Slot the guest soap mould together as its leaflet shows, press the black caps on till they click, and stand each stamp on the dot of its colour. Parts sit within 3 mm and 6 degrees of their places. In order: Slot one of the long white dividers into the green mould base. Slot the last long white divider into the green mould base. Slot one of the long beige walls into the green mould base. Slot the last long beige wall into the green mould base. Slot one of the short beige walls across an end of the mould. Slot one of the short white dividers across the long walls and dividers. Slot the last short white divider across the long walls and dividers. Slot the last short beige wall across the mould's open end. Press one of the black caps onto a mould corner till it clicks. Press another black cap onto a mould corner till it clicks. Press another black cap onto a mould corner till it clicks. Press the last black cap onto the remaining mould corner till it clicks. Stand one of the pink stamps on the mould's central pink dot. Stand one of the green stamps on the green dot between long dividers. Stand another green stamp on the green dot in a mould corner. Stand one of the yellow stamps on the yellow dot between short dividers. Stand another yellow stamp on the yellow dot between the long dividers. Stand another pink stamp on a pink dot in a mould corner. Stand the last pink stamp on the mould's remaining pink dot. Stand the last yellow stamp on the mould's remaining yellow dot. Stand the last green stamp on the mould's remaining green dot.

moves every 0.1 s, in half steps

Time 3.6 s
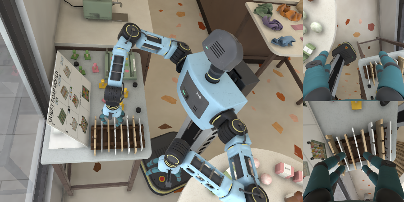C554 R490756396500600501600500493035t519476631i519528631m481528631r481472631e500683471 L550735330499600500400499507112t519566631i519434631m481434631r481566631e616697299

R540598466498444500500t500511500i500487500m500487500r500513500 L558524469498422498500
R526578480498466500500t500505500i500489500m500489500r500511500 L553528472500430498500
R514558490t500504500i500494500m500494500r500506500 L544530479500442498500
R506536499t500504499i500495498m500495498r500505498 L533530485500462498500
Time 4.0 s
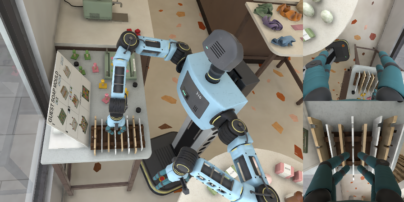C554 R494769392500600500599500512016t519484631i519517631m481517631r481483631e499689465 L558740325500600500405500468112t519566631i519434631m481434631r481566631e628699300

Rt500510497i500487495m500487495r500513495 L522528491498478500500
Rt500500499i500499500m500499500r500501500 L513520496
Rt500497501i500501501m500501501r500499501
L502502502500500500500
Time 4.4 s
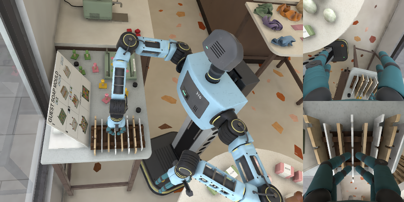C554 R494770392500600500599500512011t519486631i519513630m481513630r481487630e499690465 L560743324500600500407499462112t519566631i519434631m481434631r481566631e632700300

hold
hold
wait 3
R501498504 L503498505
hold
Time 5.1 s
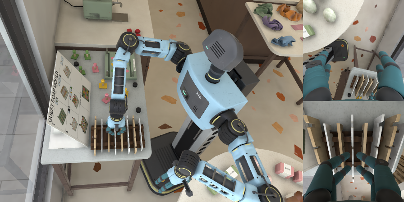C554 R494770393500600500599500512013t519485631i519515631m481515631r481485631e499690465 L560743324500600500407500463112t519566631i519434631m481434631r481566631e632700300

hold
hold
R502498502
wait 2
R499512504
R497524504
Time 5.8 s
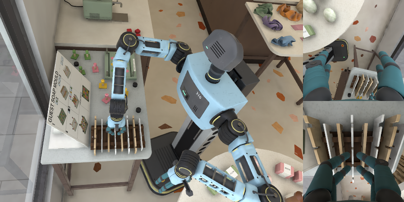C554 R494771393500600500599500512013t519485631i519515631m481515631r481485631e499690465 L560743324500600500407500463112t519566631i519434631m481434631r481566631e632700300

R497534504
R500536502
R502532502
R502524502t500506500i500495500m500495500r500505500
